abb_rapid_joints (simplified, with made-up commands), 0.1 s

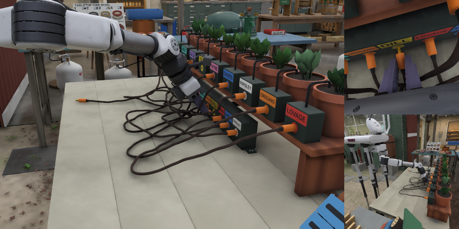R joints 55 100 -104 99 -108 53 55, 875 -67 44, 54 0 -84, -1 -100 -1, 12. Torso joints 586. Base. Camera 544 -944 388, 24 90 -36, 97 -26 0
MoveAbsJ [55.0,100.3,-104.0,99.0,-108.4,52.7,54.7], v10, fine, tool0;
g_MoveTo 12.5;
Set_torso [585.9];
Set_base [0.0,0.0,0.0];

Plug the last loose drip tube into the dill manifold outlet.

MoveAbsJ [53.4,99.4,-104.2,96.1,-107.8,52.3,53.4], v150, fine, tool0;
g_MoveTo 0.4;
